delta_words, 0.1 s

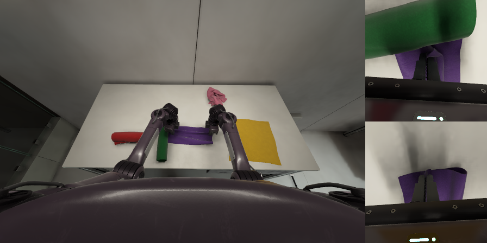R 180 739 367, 0 99 -10, -6 -10 -99, 2. L -66 738 372, 0 99 -11, 31 10 95, 2. Base. Head 0 58. Camera 1642, 0 85 53, 100 0 0

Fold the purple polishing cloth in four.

R up 2 near 1 tipaway 0 open 1 L left 1 down 2 near 2 tipaway 0 close 2 B500500500 E500500
